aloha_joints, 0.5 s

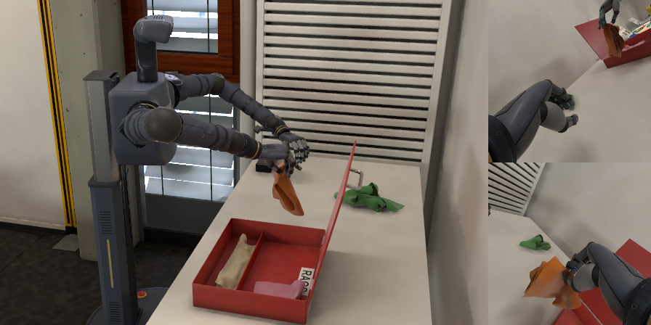R joints 134 62 -147 132 17 -33 100, 520 -189 1032, 39 22 -89, 85 28 44, 0, tips 15 38 124, 20 53 125, 4 53 125, -12 48 122, -27 88 110. L joints 74 64 -101 89 3 29 75, 572 219 903, 25 -53 -81, -50 64 -58, 18, tips 15 -30 124, 21 -63 126, 4 -63 125, -12 -64 122, -28 -66 109. Torso joints 682. Base. Camera 482 -1882 1747, -5 92 -38, 100 6 0
[1.294, 1.111, -1.767, 1.562, 0.057, 0.505, 1.304, 0.18, 0.015, -0.030, 0.124, 0.021, -0.063, 0.126, 0.004, -0.063, 0.125, -0.012, -0.064, 0.122, -0.028, -0.066, 0.109, 2.345, 1.076, -2.559, 2.307, 0.288, -0.577, 1.742, 0.00, 0.015, 0.038, 0.124, 0.020, 0.053, 0.125, 0.004, 0.053, 0.125, -0.012, 0.048, 0.122, -0.027, 0.088, 0.110, 0.682, 0.000, 0.000, 0.000]

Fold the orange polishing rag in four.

[1.297, 1.112, -1.769, 1.564, 0.056, 0.504, 1.306, 0.18, 0.015, -0.030, 0.124, 0.021, -0.063, 0.126, 0.004, -0.063, 0.125, -0.012, -0.064, 0.122, -0.028, -0.066, 0.109, 2.372, 1.209, -2.515, 2.395, 0.480, -0.854, 1.594, 0.00, 0.018, 0.058, 0.115, 0.020, 0.040, 0.120, 0.004, 0.046, 0.122, -0.012, 0.047, 0.122, -0.027, 0.089, 0.110, 0.681, 0.000, 0.000, 0.000]
